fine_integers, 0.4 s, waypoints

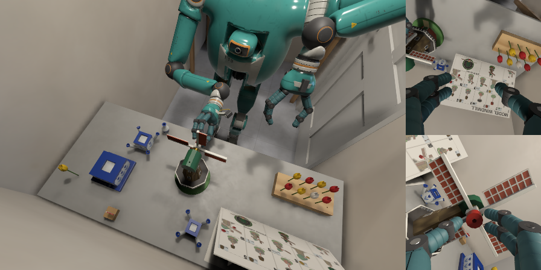R 562 -27 208, 100 -1 2, -2 -42 91, 31, tips 0 -25 145, 12 24 147, -12 24 146. L 473 201 333, 55 6 -83, -23 97 -9, 63, tips 0 41 145, 12 -40 147, -12 -40 147. Base. Camera 850 64 832, -44 -13 -89, -34 94 3
56172,-2707,20806,15093,9556,15271,3131,0,-2454,14531,1151,2396,14661,-1152,2377,14647,47345,20071,33346,-3294,25376,-207,6338,0,4074,14523,1152,-3968,14666,-1151,-3980,14659,0,0,0

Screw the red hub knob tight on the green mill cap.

56187,-2835,20836,8313,13926,8308,3155,0,-2507,14488,1151,2417,14659,-1151,2396,14702,47345,20056,33310,-3292,25382,-207,6421,0,4096,14524,1151,-4016,14664,-1152,-4014,14661,-18,-4,-1
